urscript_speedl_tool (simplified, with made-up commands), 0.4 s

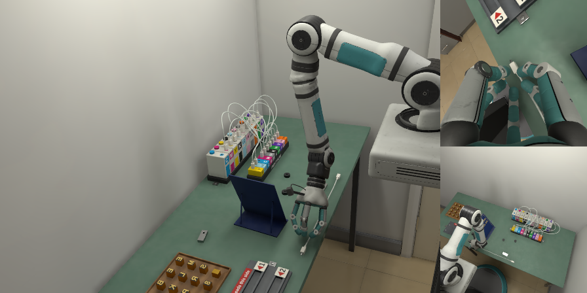R 186 920 1058, -30 77 -56, 37 64 68, 28, tips 0 -22 147, 21 -6 146, 12 17 147, -13 18 146, -21 -7 146. Base. Camera 1775, -5 48 88, 99 10 0

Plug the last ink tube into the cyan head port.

speedl(in_tool([-0.001, 0.011, 0.107, 0.00, 0.02, 0.01]), a=5)
rq_move(210)
set_thumb([0.000, 0.000, 0.000])
set_index([0.000, 0.000, 0.000])
set_middle([0.000, 0.000, 0.000])
set_ring([0.000, 0.000, 0.000])
set_little([0.000, 0.000, 0.000])
set_base([0.000, 0.000, 0.000])
